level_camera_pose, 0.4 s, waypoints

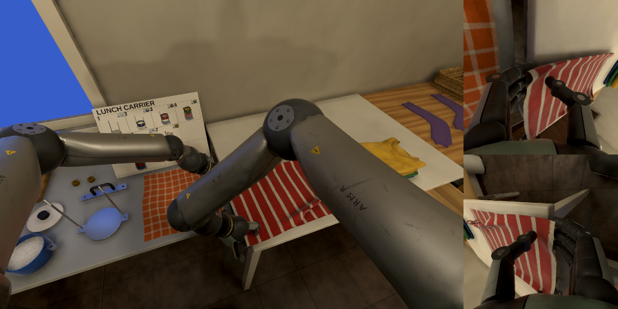R 61 667 259, 52 84 16, -79 55 -27, 23, tips 0 -16 145, 23 24 147, 0 26 147, -23 21 147. L -8 667 467, 54 82 19, 77 -57 28, 19, tips 0 17 145, 23 -19 147, 0 -20 147, -23 -26 147. Base. Head 2 47. Camera 1509, 0 73 68, 100 0 0
R515667315552584516421555473023t500500500i500500500m500500500r500500500 L498667367554582519577443528019t500500500i500500500m500500500r500500500 B500500500 E500500

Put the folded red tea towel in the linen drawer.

R515666315552584516421555473016t500508500r500501500 L498666367554582519577443528012t500492500m500499500r500501500
